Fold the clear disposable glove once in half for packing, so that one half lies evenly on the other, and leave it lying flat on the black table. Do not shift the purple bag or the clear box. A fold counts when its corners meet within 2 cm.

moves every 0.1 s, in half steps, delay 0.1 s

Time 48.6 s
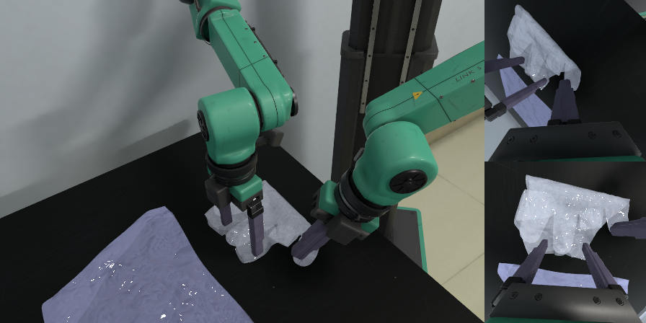C542 R487639351499600500562500422071e479559422 L509637341452587510585549481000e595540352

R506502510500502500500 L504508502
R510502512
R510502512501502498500
R510502512
R510502512
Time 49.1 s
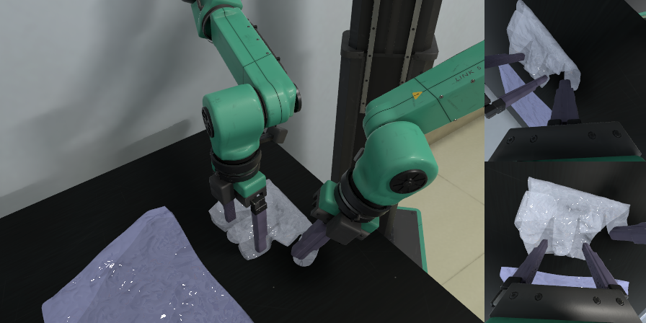C542 R489639354500600500561500421071e479559424 L509637341452587510585549481000e595541352

hold
R503502504500502500500
hold
hold
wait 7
R498502504500506500500
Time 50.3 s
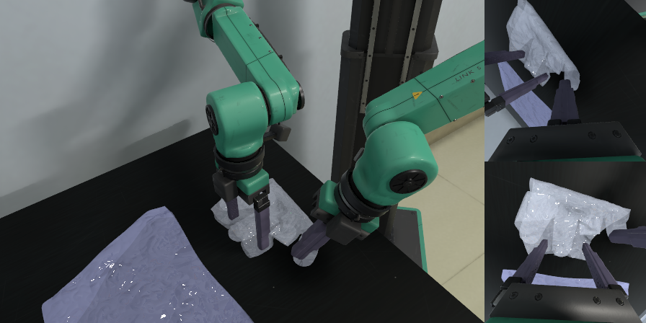C542 R490639354500600500560500420071e480559425 L509637341452587510585549481000e595541352

R495502504500512500500e497498501
R495502506500516500500
R493502505500516500500
hold
hold
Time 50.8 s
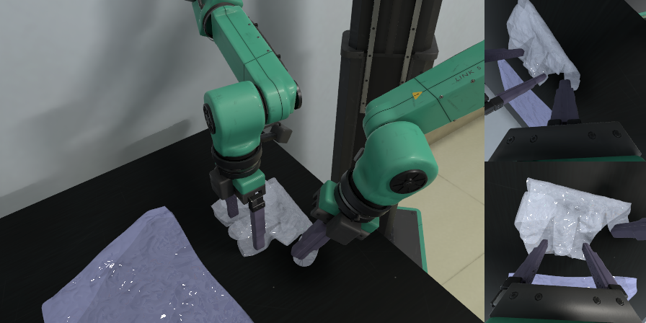C542 R488639355499600500551500414071e480559426 L509637341452587510585549481000e595540352

hold
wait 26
R501502503500500500509
hold
hold
hold
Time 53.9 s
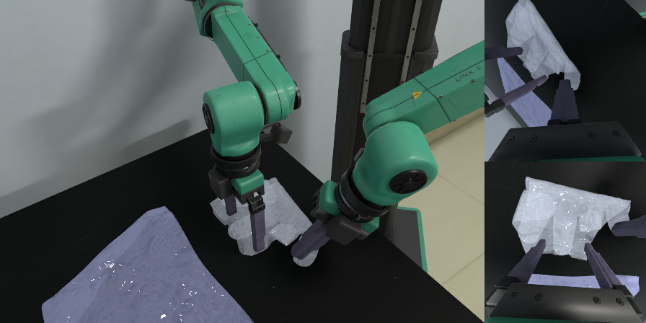C542 R488639355499600500550500414080e480559426 L509637341452587510585549481000e595540352

R501496503
R501476503
R512458508500502500500
R538454526500508500500
R565466544501512498500
R582492555501514498500
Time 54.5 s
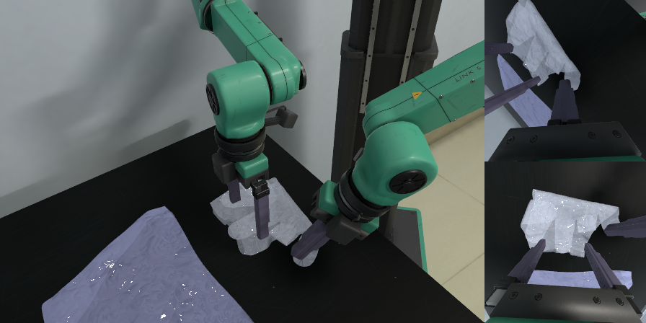C542 R494630359499600499547500412080e480558432 L509637341452587511585549481000e595540352

R576510550502514501500
R543508526
hold
hold
hold
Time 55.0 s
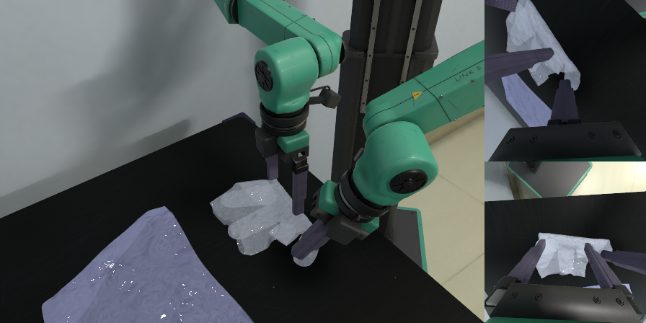C542 R506631367499600500540500408080e485560436 L509637341452587510585549481000e595541352

hold
hold
R499502502
hold
hold
hold
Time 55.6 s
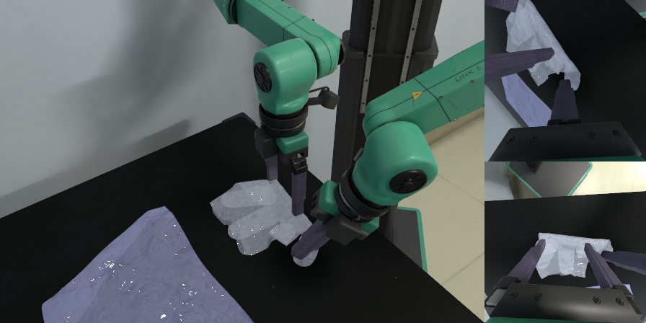C542 R506631367499600500540500409080e485560436 L509637341452587510585549481000e595540352

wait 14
R500516500
R500528500
R504524502500504500500
R506514505500508500500
R511508505500512500500
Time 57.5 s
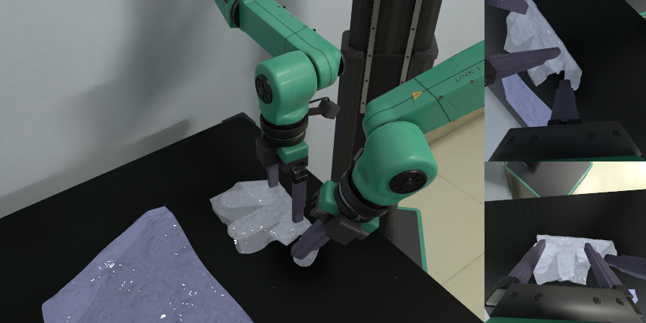C542 R506636367499600500538501408080e486560436 L509637341452587511585549481000e595540352

R511504505498512499500
hold
R502500501500502500500
hold
hold
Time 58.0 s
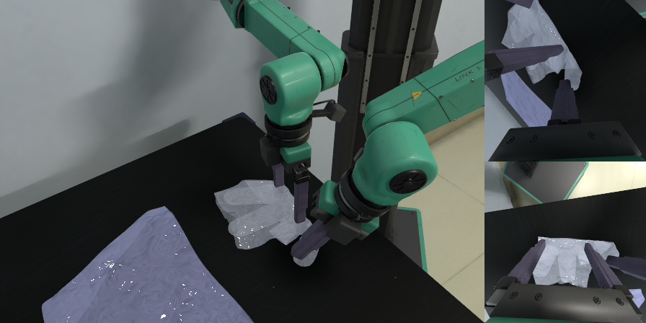C542 R508637368500600500532500405080e488561437 L509637341452587510585549481000e595540352

hold
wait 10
R502508501e496500495
R502516501 L504504502
L506488501
R502500501 L510466498
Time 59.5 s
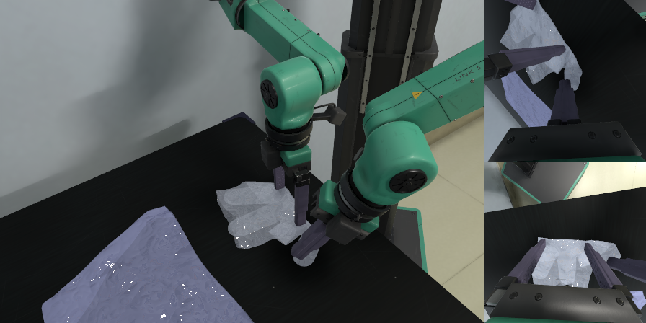C542 R508639368500600500532500405080e487561436 L509637341452587510585549481000e596540351

R503480499 L523440489e541460467
R506462492 L543426481
R517470466500498500500 L559424476
R527488447500496500500 L568428472
R519510463 L573436467
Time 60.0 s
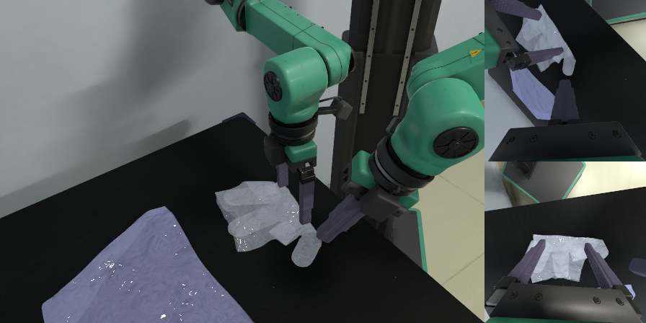C542 R511633361500600500534500406080e489563431 L521618335452587510585549481000e613528343

R506526488 L569442470
R502528501 L553456480
R502522505 L532470489e528470498
L515486497
R498498504 L505496498
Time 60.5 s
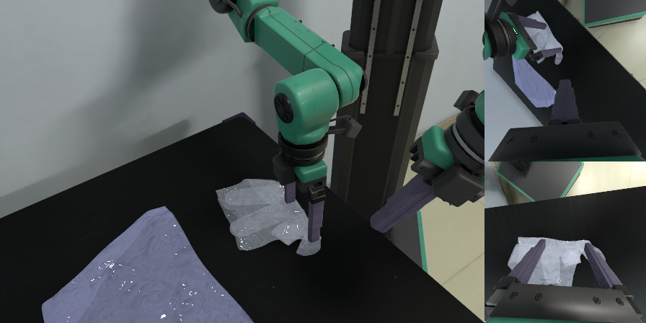C542 R512639359500600500534500406080e491564428 L533608330452587510585549481000e624520343

R489472504
R476446503
R448444501
R420458499e454478506
R403478500e451476504
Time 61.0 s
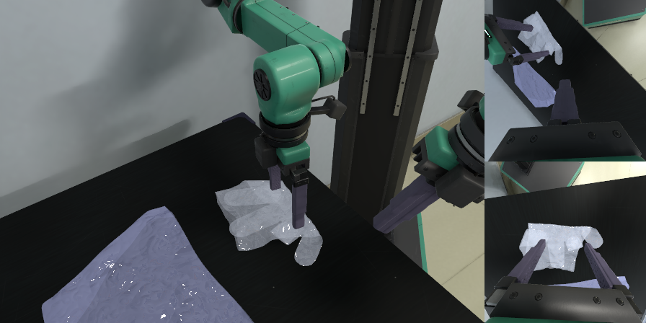C542 R504629359500600500534500406080e487562431 L534608330452587511585549481000e624519343

R407494502e462478505
R443498502e479488503
hold
hold
hold
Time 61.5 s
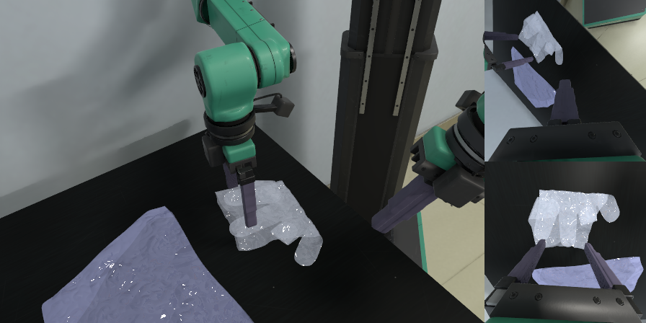C542 R488627359500600500534500406080e479558432 L533608330452587511585549481000e624519343

hold
hold
R480520503499498502486
R465538507499496502500
R472540506
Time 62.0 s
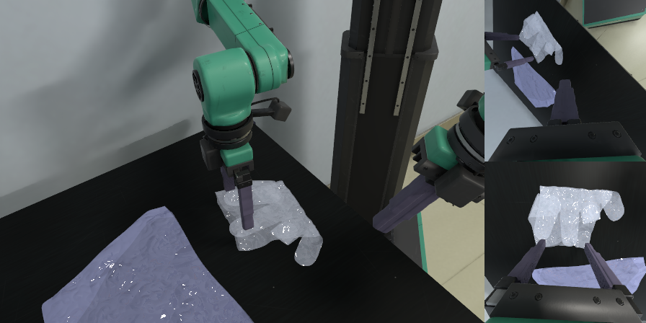C542 R485630360499600500535500406067e479557432 L533608330452587510585549481000e624519343

R487538504
R496532503500500500500
R502524501
R504512500
R503506504
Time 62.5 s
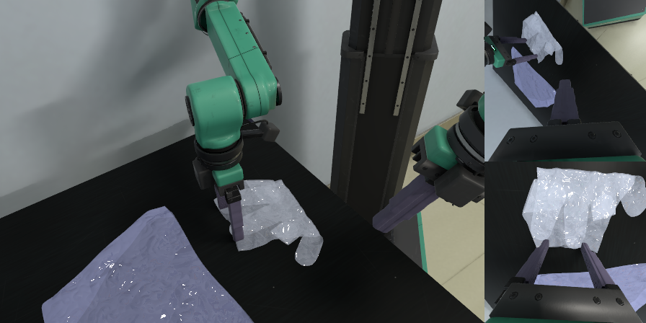C542 R482639360499600500536500407066e479558431 L533608330452587510585549481000e624519343

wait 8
R503506504500500500514
hold
hold
hold
R500498504
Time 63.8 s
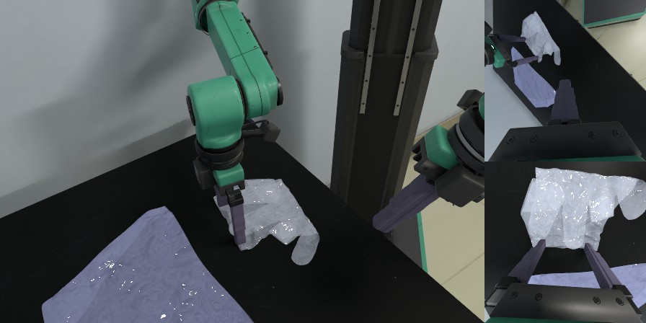C542 R482639360499600500536500407080e479558431 L533608330452587510585549481000e624519343

R500484504
R497458501
R493430501
R482412500
R469406500e466476501
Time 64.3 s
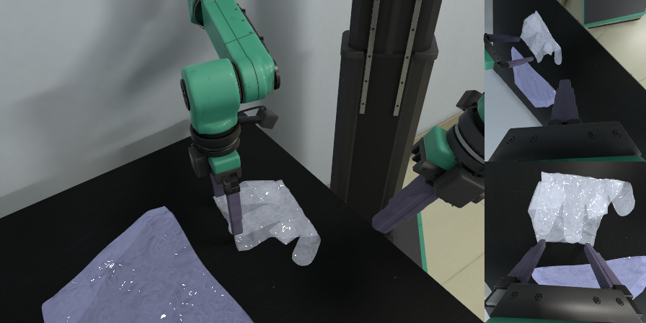C542 R481630360499600500536500407080e477556433 L533608330452587511585549481000e624519343

R459410497
R459422497
R469444500
R486474502
R497492501
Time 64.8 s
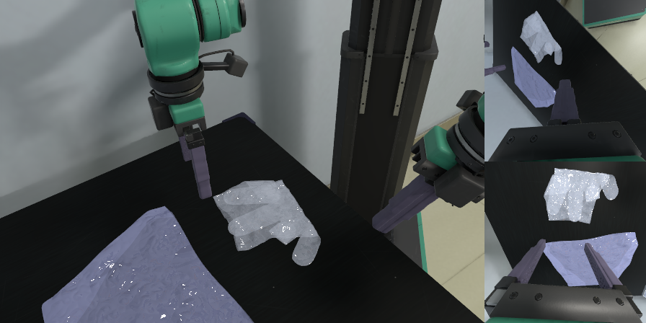C542 R471608359500600499536500407080e469551434 L533608330452587510585549481000e624519343

hold
hold
L515472497500500500540
L526448493500500500540
L520462497500502500540
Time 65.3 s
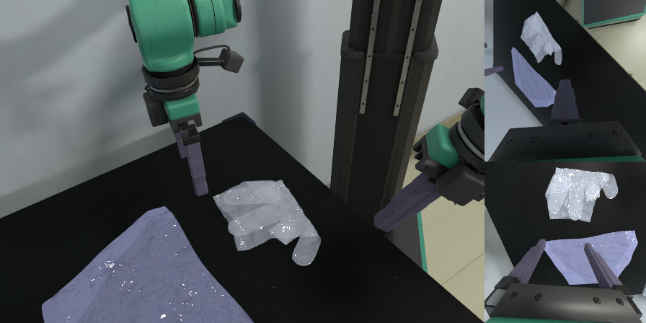C542 R471608359500600500536500407080e469551433 L534606329452587510585549481007e626518343

L508488502500502500540
L501498503500500500533
hold
hold
hold
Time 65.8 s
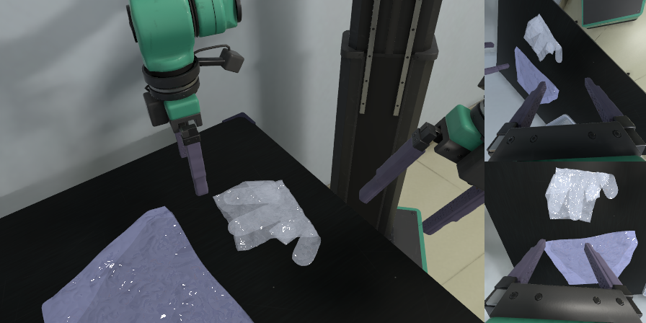C542 R471608359500600500536500407080e469551433 L537601329453587510585549480080e629515343

L502498501
hold
hold
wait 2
L503498504
hold
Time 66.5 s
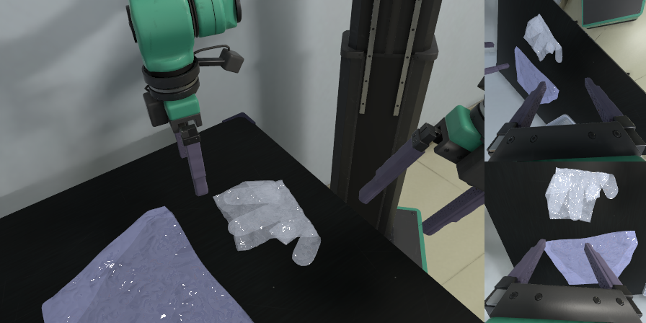C542 R471608359500600500536500407080e469551433 L537601328453587511585549480080e629515343

hold
hold
hold
hold
hold
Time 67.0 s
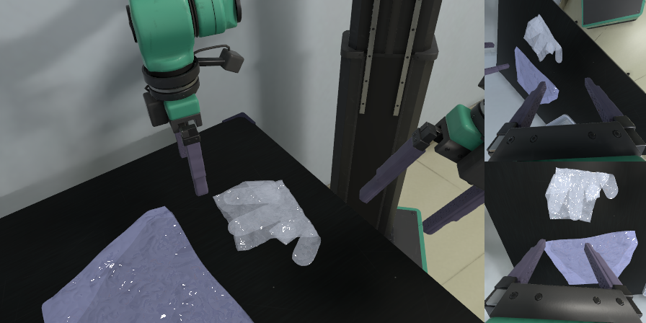C542 R471608359500600500536500407080e469551433 L537601329453587511585549480080e629515343

hold
hold
hold
hold
hold
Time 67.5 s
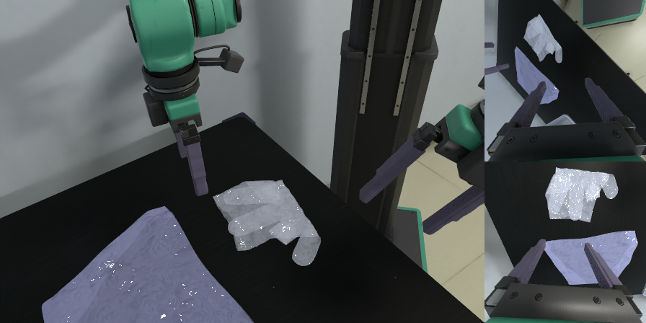C542 R471608359500600500536500407080e469551433 L537601329453587511585549480080e629515343

done
